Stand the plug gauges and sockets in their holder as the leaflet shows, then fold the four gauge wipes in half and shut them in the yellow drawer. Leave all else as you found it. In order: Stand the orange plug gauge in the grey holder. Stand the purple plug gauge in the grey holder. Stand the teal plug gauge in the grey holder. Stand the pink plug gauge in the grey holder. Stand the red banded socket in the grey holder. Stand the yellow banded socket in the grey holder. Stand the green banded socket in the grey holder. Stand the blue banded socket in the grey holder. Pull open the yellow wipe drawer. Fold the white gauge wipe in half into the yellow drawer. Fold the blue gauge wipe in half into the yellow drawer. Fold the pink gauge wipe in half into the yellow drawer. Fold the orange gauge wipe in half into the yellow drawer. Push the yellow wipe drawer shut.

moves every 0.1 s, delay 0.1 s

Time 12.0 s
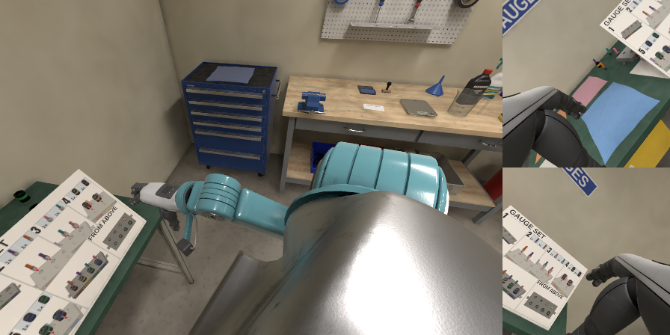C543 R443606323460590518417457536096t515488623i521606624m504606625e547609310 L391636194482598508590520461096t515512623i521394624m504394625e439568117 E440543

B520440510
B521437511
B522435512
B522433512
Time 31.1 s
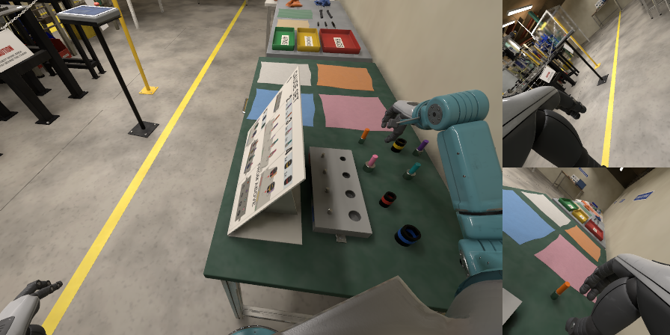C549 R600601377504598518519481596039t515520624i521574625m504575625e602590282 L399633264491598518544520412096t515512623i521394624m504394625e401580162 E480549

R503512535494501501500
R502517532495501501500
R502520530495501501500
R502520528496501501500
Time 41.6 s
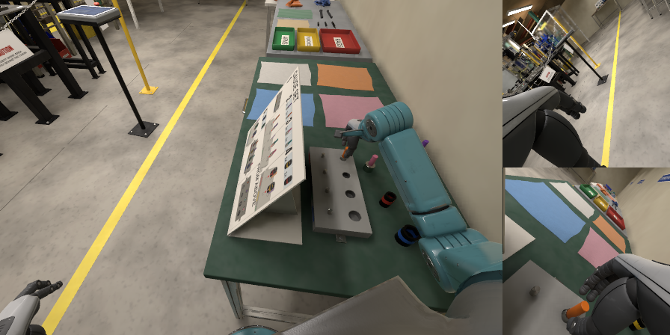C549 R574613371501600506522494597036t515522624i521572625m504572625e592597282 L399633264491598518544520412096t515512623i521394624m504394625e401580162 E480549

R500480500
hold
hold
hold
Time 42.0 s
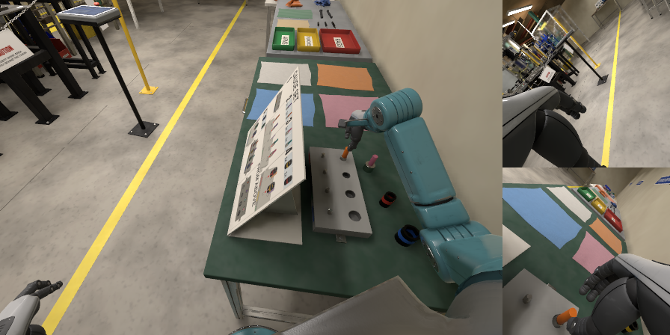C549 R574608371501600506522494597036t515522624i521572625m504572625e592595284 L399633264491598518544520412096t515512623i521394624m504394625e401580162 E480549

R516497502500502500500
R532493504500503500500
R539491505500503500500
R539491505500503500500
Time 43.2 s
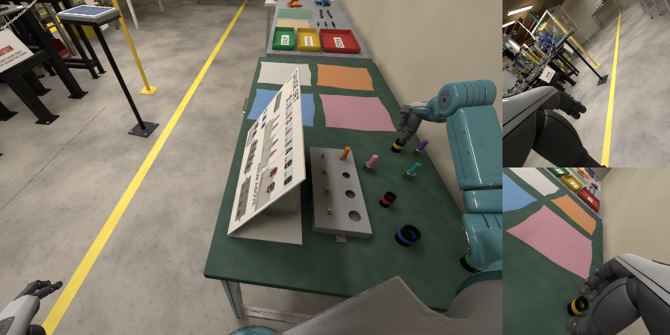C549 R620606378502600505537495593036t515522624i521572625m504572625e605585285 L399633264491598518544520412096t515512623i521394624m504394625e401580162 E480549

R543501507500504499500
R543503507500505499500
R540510508501504499500
R535517507501503499500
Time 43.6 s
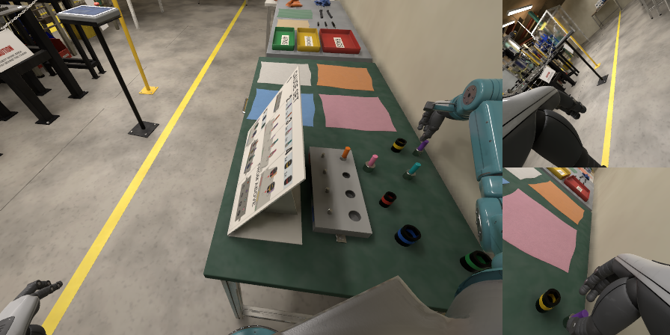C549 R637608381502600505542495590036t515522624i521572625m504572625e607578289 L399633264491598518544520412096t515512623i521394624m504394625e401580162 E480549

R522514504
hold
hold
R499500500500500500500
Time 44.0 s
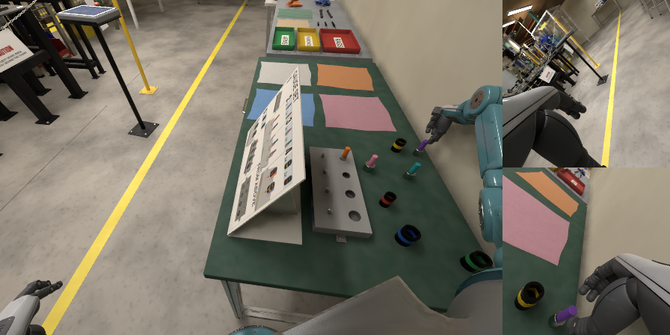C549 R643611382503600505543494590036t515522624i521572625m504572625e607577291 L399633264491598518544520412096t515512623i521394624m504394625e401580162 E480549

hold
hold
R500507500t501501500
R500513501t501506500i500497500m500498500
R500516500t500503500i500496500m500496500
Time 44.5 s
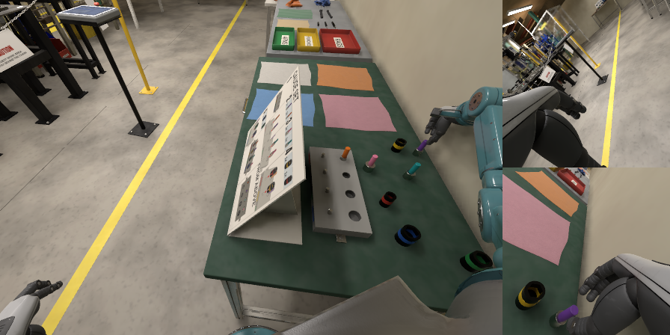C549 R643614382503600505543494590034t515523624i521572625m504572625e607577291 L399633264491598518544520412096t515512623i521394624m504394625e401580162 E480549

R500514500t500505500m500498500
R500513500t499500500i500499500m500499500
R500512500t500503500i500498500m500499500
R500508500t500498500i500499500
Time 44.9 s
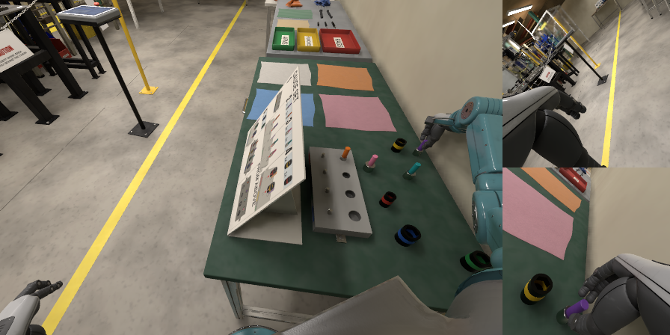C549 R643620382503600505543494590027t515527624i521568625m504569625e606579291 L399633264491598518544520412096t515512623i521394624m504394625e401580162 E480549

hold
Rt500498500
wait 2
Rt500504500i500496500m500496500
hold
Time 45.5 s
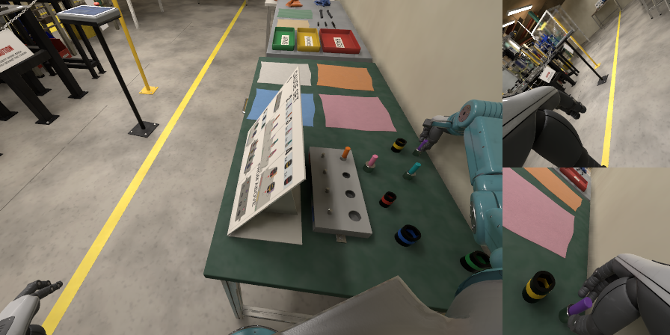C549 R643621382503600505543494590027t515526624i521567625m504568625e606579291 L399633264491598518544520412096t515512623i521394624m504394625e401580162 E480549

Rt500504500i500496500m500495500
Rt500504500i500496500m500495500
Ri500496500m500495500
Rt500503500i500496500m500495500
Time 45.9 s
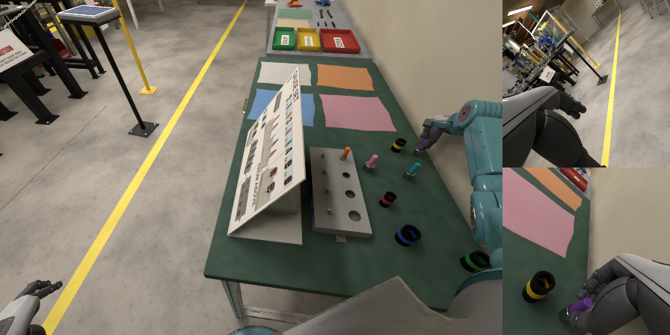C549 R643621382503600505543494590015t515531624i521561625m504561625e606579291 L399633264491598518544520412096t515512623i521394624m504394625e401580162 E480549

Rt500504500i500495500m500495500
Ri500495500m500495500
Rt500504500i500495500m500495500
Rt500503499i500498499m500499499
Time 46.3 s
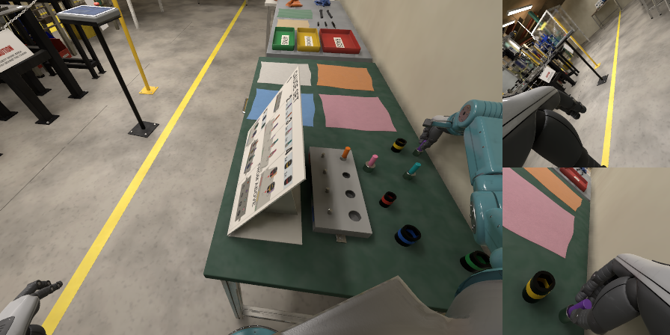C549 R643620382503600505543494590009t515533625i521557626m504557626e606579291 L399633264491598518544520412096t515512623i521394624m504394625e401580162 E480549

Rt501511496i500494497m500498498
Rt502518493i499490495m500496497
Rt502519493i499489495m501494497
Rt501511496i499492497m501495498
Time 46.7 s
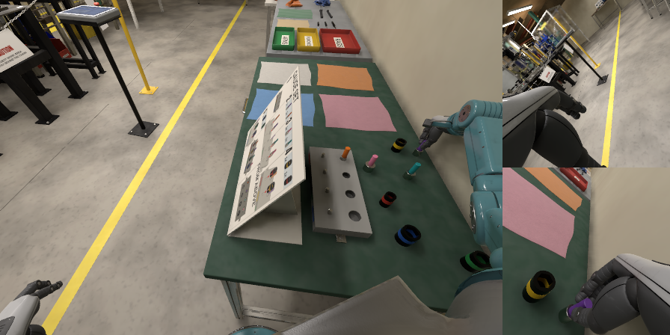C549 R643621382503600505543494590006t515536623i521557625m504557625e605579291 L399633264491598518544520412096t515512623i521394624m504394625e401580162 E480549

hold
hold
R500492500
R499485500
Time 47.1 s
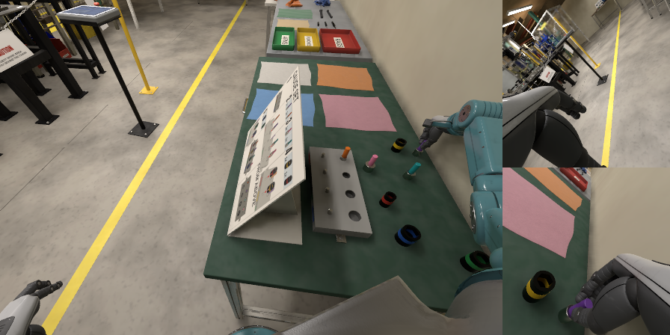C549 R643620382503600505543494590007t515535623i521556625m504557625e606579291 L399633264491598518544520412096t515512623i521394624m504394625e401580162 E480549

R499480500
R498479500
R497478501t501514496i500491497
R496478500t502515495i500490496m500494497
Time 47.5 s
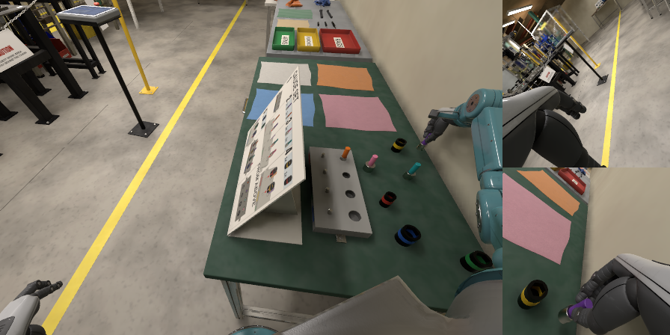C549 R642611382503600505543494590006t515535623i521556625m504557625e607577291 L399633264491598518544520412096t515512623i521394624m504394625e401580162 E480549

R489480497500499500500t502517494i499489496m500493497
R482482493500498500500
R478484490500498500500
R477485490500497501500
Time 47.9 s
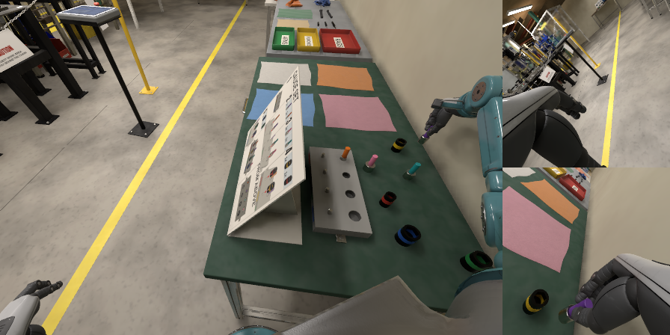C549 R636603380503600506542493591006t515536624i521556625m504557625e608578288 L399633264491598518544520412096t515512623i521394624m504394625e401580162 E480549

R472490488499497501500
R466496485499497500500
R463500483500496500500
R462501483500496500500
